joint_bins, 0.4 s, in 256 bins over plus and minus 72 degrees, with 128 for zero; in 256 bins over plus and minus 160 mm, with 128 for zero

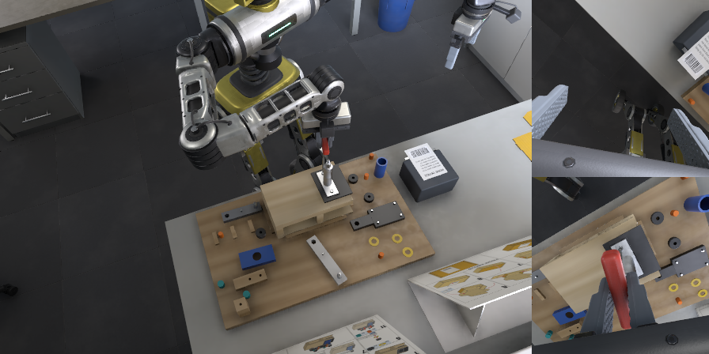R joints 95 33 -84 111 -83 97 -66, 383 -91 267, 0 0 -100, 58 82 0, 16. L joints 134 63 -127 97 108 -90 37, 431 363 310, 1 0 -100, 17 -99 0, 110. Torso joints 441. Base. Camera 833 -533 1109, -47 27 -84, 62 78 -10

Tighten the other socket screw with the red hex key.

126 128 130 128 127 130 43 26 128 128 128 128 128 128 128 255 127 128 128 128
